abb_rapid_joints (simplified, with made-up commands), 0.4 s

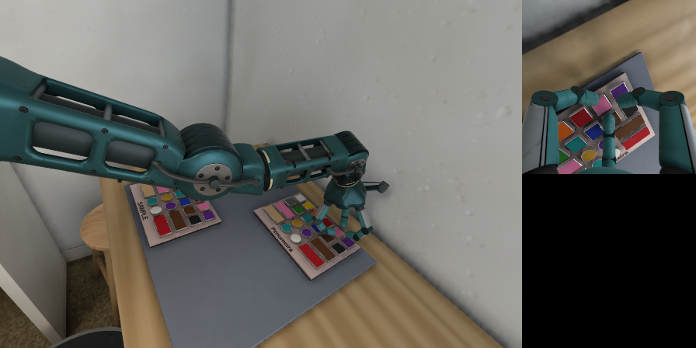R joints 8 58 36 13 -62 130, 712 -104 30, 3 -29 -96, -82 -55 14, 31, tips 0 -25 137, 19 11 135, -21 12 136. Torso joints 594. Base. Camera 283 -324 476, 47 66 -58, 86 -50 12
MoveAbsJ [7.6,58.0,36.3,13.2,-62.1,129.6], v10, fine, tool0;
g_MoveTo 31.3;
Set_thumb [0.0,-25.2,136.7];
Set_index [19.1,11.0,134.9];
Set_middle [-21.3,12.3,136.2];
Set_torso [593.5];
Set_base [0.0,0.0,0.0];

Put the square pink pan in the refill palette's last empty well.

MoveAbsJ [7.6,57.9,38.0,13.0,-63.7,130.0], v20, fine, tool0;
g_MoveTo 33.0;
Set_thumb [0.0,-24.9,136.6];
Set_index [21.1,12.0,135.9];
Set_middle [-21.4,12.8,136.4];
